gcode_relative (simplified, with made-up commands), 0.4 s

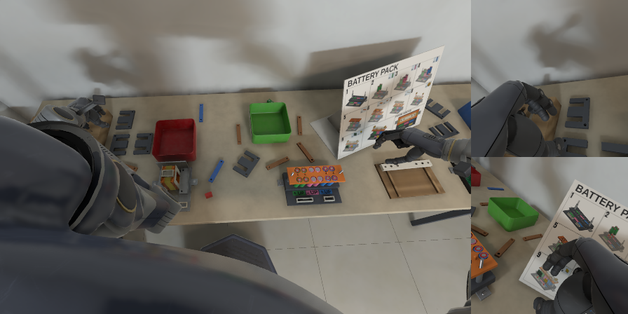R 557 -294 993, -5 34 -94, 62 75 23, 40, tips 15 19 124, 23 74 125, 6 74 125, -10 40 66, -22 39 59. L 333 603 1004, 27 3 -96, -55 -82 -18, 33, tips 15 -23 125, 24 -71 125, 6 -70 125, -10 -40 66, -21 -39 59. Base. Head 22 62. Camera 93 24 1557, 43 17 -88, 37 -93 0

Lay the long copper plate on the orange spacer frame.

T1 G91 G1 X0.1 Y0.3 Z0.0 A0.0 B0.0 C0.0 S40.7
T2 G91 G1 X-51.2 Y66.1 Z1.1 A-0.6 B3.1 C15.6 S20.4
T2 M100 (thumb) 1.0 -1.5 -1.9
T2 M100 (index) 0.0 0.1 -0.9
T2 M100 (middle) 0.0 -0.9 -0.9
T2 M100 (ring) 0.0 0.0 -1.1
